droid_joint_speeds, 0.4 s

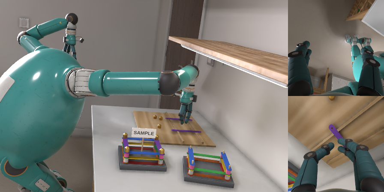R joints 109 83 -73 92 100 -91 8, 549 -336 76, -1 0 -100, 89 45 -1, 8, tips 0 -13 146, 12 12 146, -12 12 146. L joints 138 128 -68 130 -52 115 -48, 264 390 236, 0 -1 -100, 0 -100 1, 126, tips 0 75 145, 12 -74 147, -12 -74 147. Torso joints 353. Base. Camera -450 -1351 537, 58 78 -25, 82 -57 11

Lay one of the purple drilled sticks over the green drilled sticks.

[0.14, -0.60, -0.07, -0.49, -0.10, -0.01, -0.58, 0.93, 0.000, 0.000, 0.000, 0.000, 0.000, 0.000, 0.000, 0.000, 0.000, 0.00, 0.00, 0.00, 0.00, 0.00, 0.00, 0.00, 0.00, 0.000, 0.000, 0.000, 0.000, 0.000, 0.000, 0.000, 0.000, 0.000, -0.001, 0.000, 0.000, 0.000]
